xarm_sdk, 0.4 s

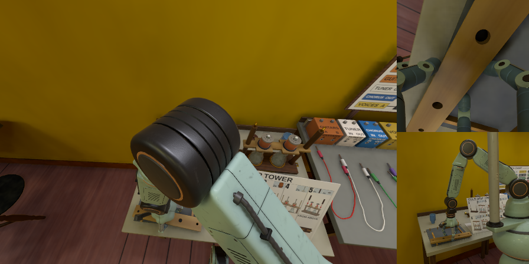R 177 359 767, 0 0 -100, 100 -8 0, 57, tips 0 -39 147, 29 19 147, -29 19 147. Base. Head 6 52. Camera 47 218 1516, 61 6 -79, 10 -99 0
arm.set_servo_cartesian([177.1, 359.0, 766.6, 179.8, -0.2, 85.3])
arm.set_gripper_position(338)
arm.move_thumb(0.0, -39.2, 147.4)
arm.move_index(28.6, 19.4, 147.1)
arm.move_middle(-29.3, 19.4, 146.9)
base.move(0.0, 0.0, 0.0)
head.move(6.0, 52.0)

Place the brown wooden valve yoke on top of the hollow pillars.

arm.set_servo_cartesian([177.1, 359.0, 770.6, 179.8, -0.2, 85.3])
arm.set_gripper_position(232)
arm.move_thumb(0.0, -15.3, 140.5)
arm.move_index(23.3, 2.5, 143.3)
arm.move_middle(-22.6, 3.4, 143.3)
